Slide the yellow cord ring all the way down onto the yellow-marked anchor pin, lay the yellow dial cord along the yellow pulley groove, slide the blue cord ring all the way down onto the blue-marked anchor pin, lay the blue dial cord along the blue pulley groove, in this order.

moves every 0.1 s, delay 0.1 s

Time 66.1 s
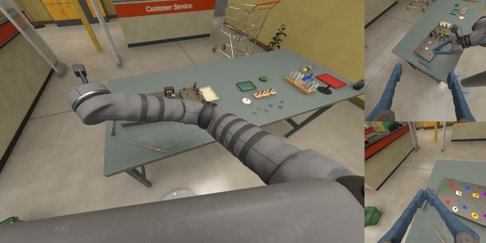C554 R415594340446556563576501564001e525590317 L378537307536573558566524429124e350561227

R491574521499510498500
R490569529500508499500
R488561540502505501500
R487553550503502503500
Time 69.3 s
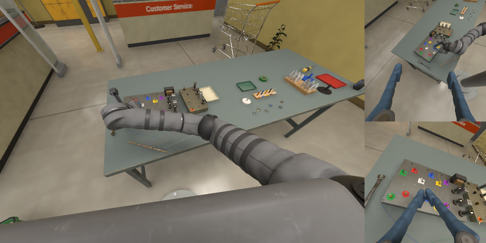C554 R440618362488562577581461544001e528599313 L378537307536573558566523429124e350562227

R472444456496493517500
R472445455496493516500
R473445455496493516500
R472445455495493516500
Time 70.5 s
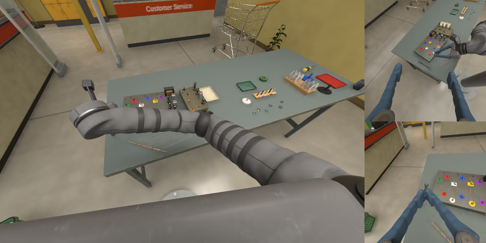C554 R418604340455558568583500555001e524594314 L378537307536573558566524429124e350562227

R493567536500502500500
R489561542502501501500
R484551551504499503500
R481542559506497504500e498496501
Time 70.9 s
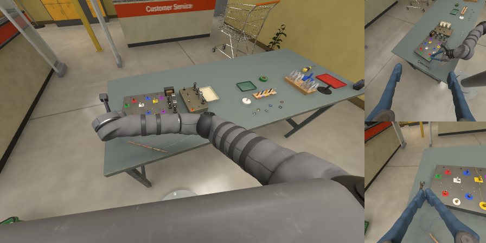C554 R415624353456557569584500554001e526596315 L378537307536573558566524429124e350561227

R482535564506497504500e493494500
R487530565506498503500
R508522561505501500500
R530514554503506496500
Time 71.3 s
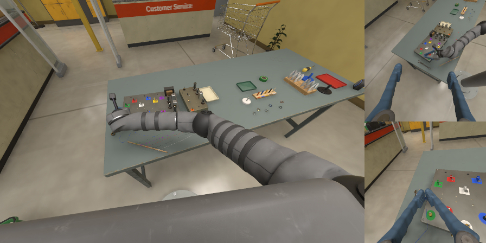C554 R410634372454552572584499555001e523593315 L378537307536573558566524429124e350561227

R552506546501510493500
R563501539500513491500
R568498534499514490500
R570497532499514489500
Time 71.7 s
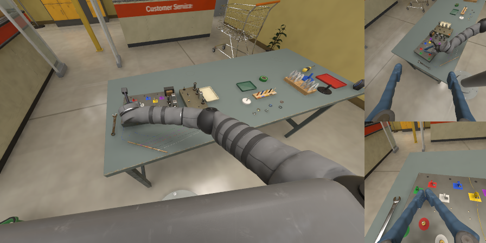C554 R428635385467554577589492544001e531593318 L378537307536573558566524429124e350562227

R571496531498515489500
R568496528498514488500
R551497512499510485500
R530499492500505481500
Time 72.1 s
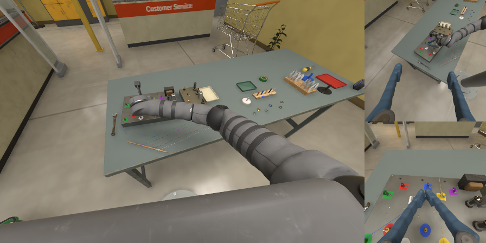C554 R449634394485559579593481532001e540593321 L378537307536573558566524429124e350562227

R509501472501500478500
R496502460502497475500
R489502454502495474500
R487503453502494475500
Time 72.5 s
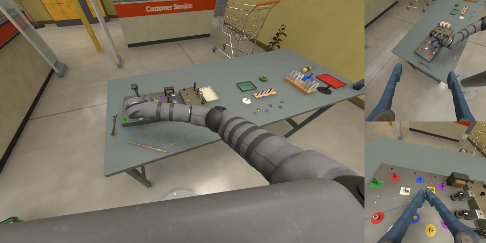C554 R450635384498560580585459533001e534595319 L378537307536573558566524429124e350561227

R490501465501496482500
hold
R498500492
R499501497500500498500
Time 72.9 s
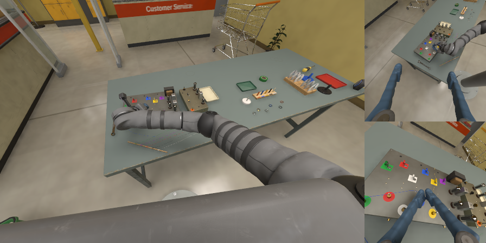C554 R448635375504559581576446535001e528596315 L378537307536573558566524429124e350561227

Re499496502
hold
hold
hold
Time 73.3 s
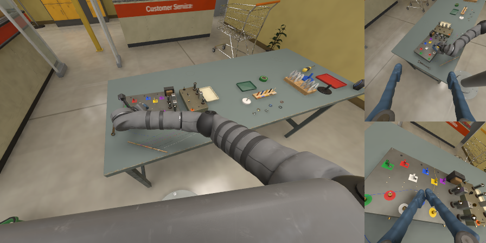C554 R448635375505559581576445535001e528595316 L378537307536573558566524429124e350562227

R500503501499500500500
R501505501
R501507501
R501508500
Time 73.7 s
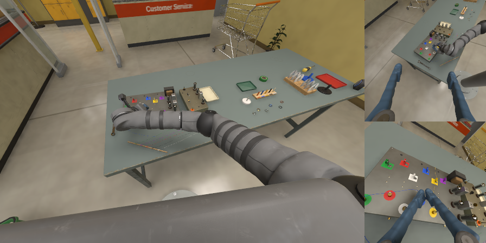C554 R448636375505559580576445536001e528595316 L378537307536573558566524429124e350562227

R500508500
R500507500
R500505500
R500503500
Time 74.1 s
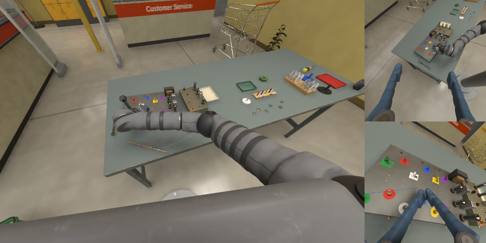C554 R448638375505559580576445536001e528596315 L378537307536573558566524429124e350562227

hold
hold
R500503500499500500506
hold
hold
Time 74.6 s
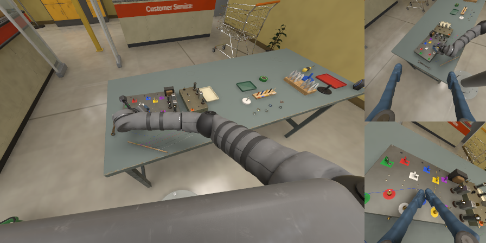C554 R448639375505560580576445536011e528596315 L378537307536573558566524429124e350562227

hold
R500498500499500504500
R500496501495500511500
R501495501492500518500
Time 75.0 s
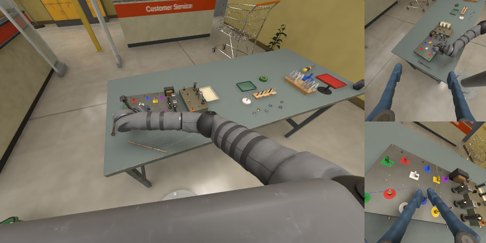C554 R448638375503561579578449537012e529596316 L378537307536573558566524429124e350562227

R502494501490500522500
R502494501489500523500
R502495501488500524500
R503496502488500524500
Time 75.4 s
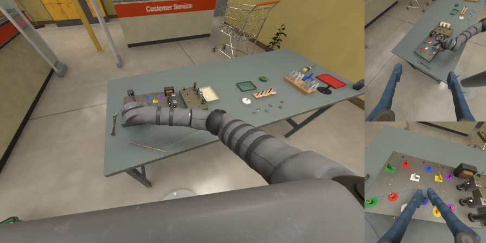C554 R449637375487568572587473541012e540597319 L378537307536573558566524429124e350562227

R503497502489500524500
R503500502491499520500
R502505501494499513500
R501509501
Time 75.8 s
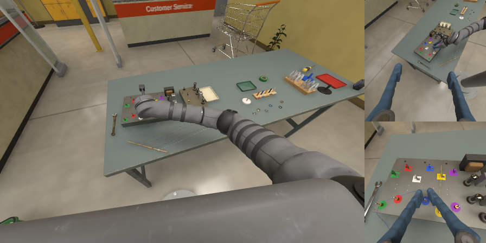C554 R450637376471571565590498543012e550599320 L378537307536573558566524429124e350562227

R500512500
R500511500
hold
R500504500
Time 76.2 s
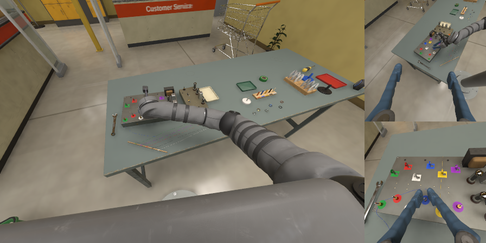C554 R450640376469571564590500543012e551600319 L378537307536573558566524429124e350562227

hold
hold
hold
hold
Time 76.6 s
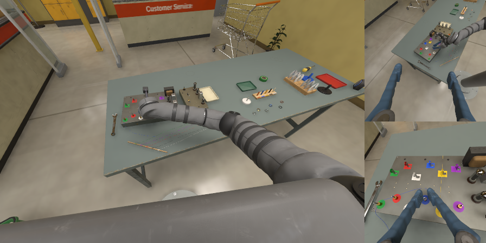C554 R449640376469571564590500543012e551601319 L378537307536573558566524429124e350562227

hold
R500487500500500500503
R500476500500500500503
R499476500500500500503e501481511
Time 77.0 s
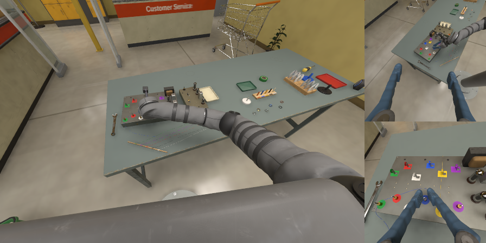C554 R450638376469571564590500543012e551600320 L378537307536573558566524429124e350562227

R499485500500500500503e502473516
Re503466518
Re503462519
R497496496500501500525e498466515
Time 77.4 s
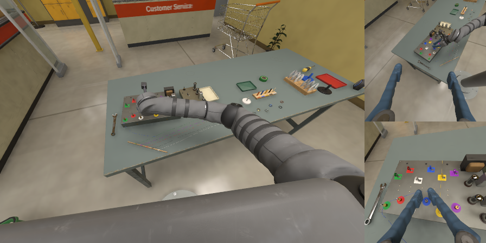C554 R449634376469570564590500543015e552591325 L378537307536573558566524429124e350562227

R489491485500503500500e486477508
R478488472501506500500
R468490460502508501500
R462495453503510501500
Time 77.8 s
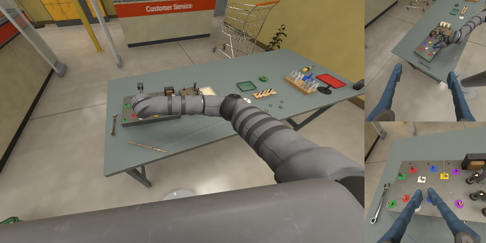C554 R444631369472570566592500539026e546586326 L378537307536573558566524429124e350561227

R459501450504511501500
R459508450504511501500
R461519451504510501500
R463528454503509501500
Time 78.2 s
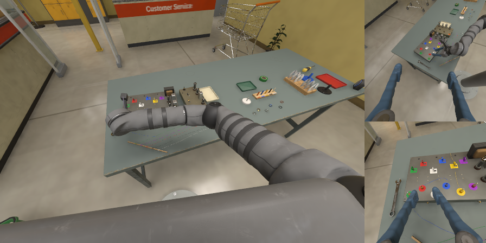C554 R431633354479567571596500528040e528591318 L378537307536573558566524429124e350561227

R466535458503509501500
R474530468
hold
hold
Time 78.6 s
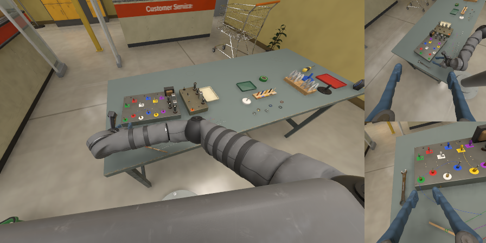C554 R422642343485565575598500520040e515597307 L378537307536573558566524429124e350561227

hold
R499501499
R500501499500500500500
hold
hold
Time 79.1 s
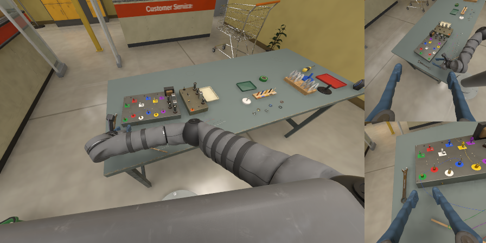C554 R422643342485565575598500520040e514597307 L378537307536573558566524429124e350562227

R498506504500496500480
R495512508499493500500
R494517512498490500500
R493519512498488499500
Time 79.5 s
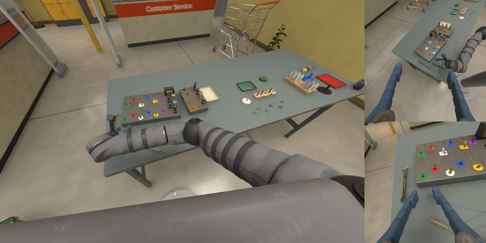C554 R421645344482565574597500524038e515596308 L378537307536573558566524429124e350562227

R494517513498489499500
R495515513499491500500
R496513512
R497510511
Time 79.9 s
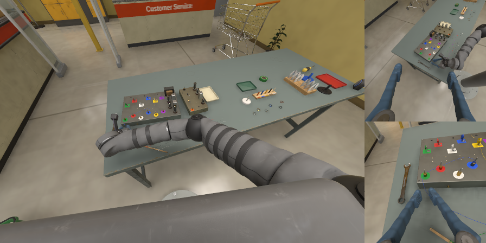C554 R419651347475566570594500534020e518594311 L378537307536573558566524429124e350562227

R499507509
R499503505
hold
R500500501500500500480
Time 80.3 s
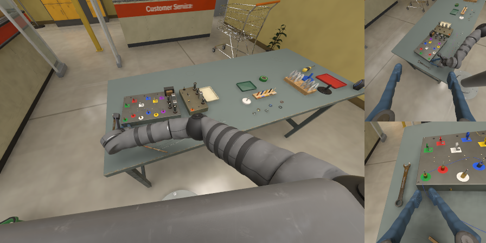C554 R419653350473566570593500536020e518594311 L378537307536573558566524429124e350562227

hold
hold
hold
hold
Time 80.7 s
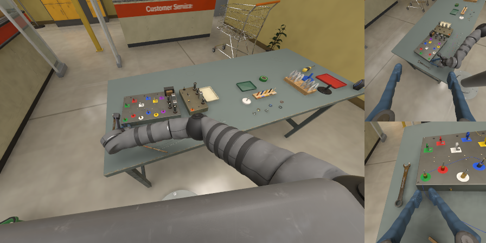C554 R419653350473566570594500535000e518594311 L378537307536573558566524429124e350562227

hold
hold
hold
hold
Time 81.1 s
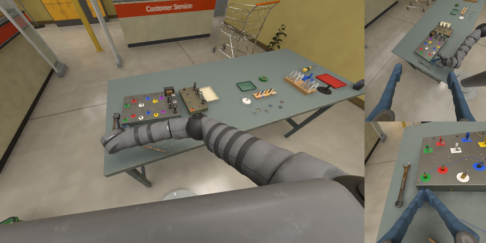C554 R419653350473566570593500536000e518594311 L378537307536573558566524429124e350562227

hold
hold
hold
hold
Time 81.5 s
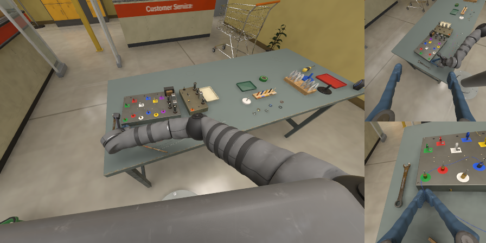C554 R419653350473566570593500536000e518594311 L378537307536573558566524429124e350562227

hold
hold
hold
hold
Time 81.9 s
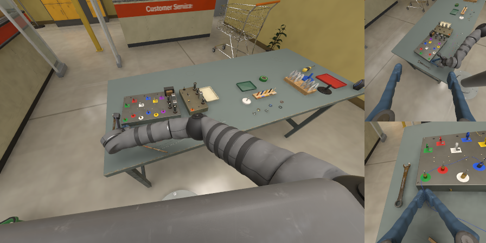C554 R419653350473566570593500536000e518594311 L378537307536573558566524429124e350562227

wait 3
R500481499
R501462498
R503446500e504480514
R506441504500501500500
R511438514502503500500
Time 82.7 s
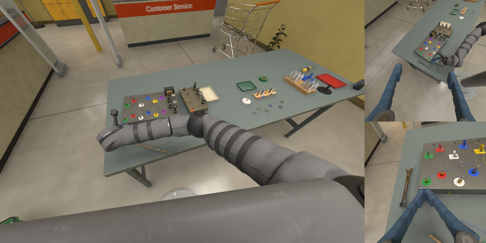C554 R419642350473566570593500536000e520589315 L378537307536573558566524429124e350562227

R517438523503504500500
R523439532505505500500
R527440538506506500500
R529442541506507500500
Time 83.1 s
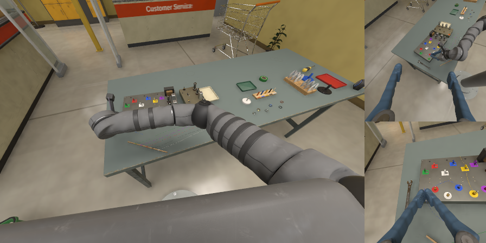C554 R424622357476564573595500532000e524582320 L378537307536573558566524429124e350562227

R529445544506507500500
R527452551508509500500
R523462558509510500500
R518478565510511500500
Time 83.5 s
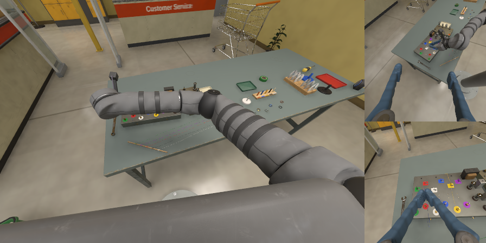C554 R433606371482559579597498524000e528575325 L378537307536573558566524429124e350562227

R514492569510511500500
R510504565509509500500
R508511559507506500500
R507517551
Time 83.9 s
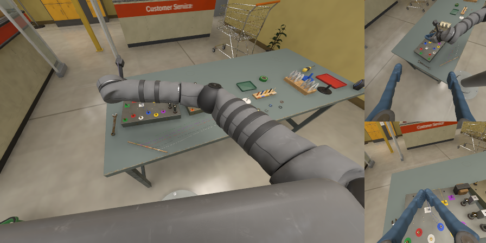C554 R438603392492551586599496512000e526571324 L378537307536573558566524429124e350561227

R506520545503501501500
R506523541
R506524540
R505525539
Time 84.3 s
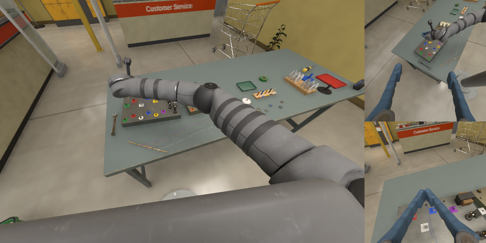C554 R440609407493548587599496510000e523571323 L378537307536573558566524429124e350561227

R505523537
R504517526
R502510515
hold
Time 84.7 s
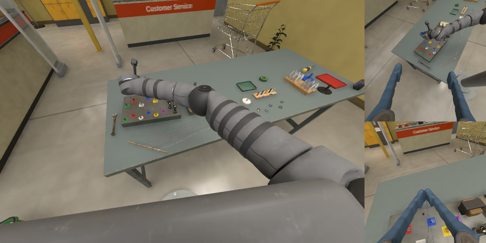C554 R442615417493548588599496510000e519572321 L378537307536573558566524429124e350561227

R499502501500500500500
hold
hold
hold
